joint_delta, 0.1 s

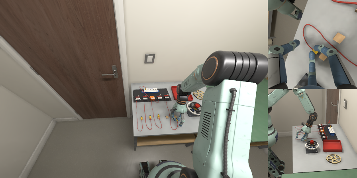R joints 18 36 110 -6 53 -12, 318 -147 21, -44 2 -90, 90 -3 -44, 33, tips 0 -48 147, 11 6 147, -10 5 146. Torso joints 287. Base. Camera 51 205 688, 68 -4 -74, -6 -100 0

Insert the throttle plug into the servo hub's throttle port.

R488536447484577505485t500500500i488498495m509499496 B500500500
